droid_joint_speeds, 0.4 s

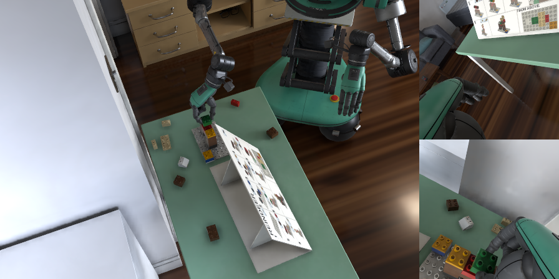R joints 118 50 -100 85 58 -75 100, 711 -305 119, 21 16 -96, 59 -80 0, 14, tips 15 27 124, 15 66 125, 7 45 62, -11 43 56, -22 41 51. L joints 60 27 -23 123 29 -114 36, 544 155 151, 0 0 -100, -100 0 0, 96, tips 15 12 123, 21 -106 124, 4 -106 125, -13 -107 122, -28 -104 102. Torso joints 107. Base. Camera 1627 90 1546, -49 -21 -84, -27 96 -8

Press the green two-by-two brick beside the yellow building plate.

[-0.04, -0.04, 0.00, -0.06, -0.01, 0.07, -0.03, 1.00, 0.000, 0.000, 0.000, 0.000, 0.000, 0.000, 0.000, 0.000, 0.000, 0.000, 0.000, 0.000, 0.000, 0.000, 0.000, 0.00, 0.00, 0.00, 0.00, 0.00, 0.00, 0.00, 0.00, 0.000, 0.000, 0.000, 0.000, 0.000, 0.000, 0.000, 0.000, 0.000, 0.000, 0.000, 0.000, 0.000, 0.000, 0.000, 0.000, 0.000, 0.000, 0.000]
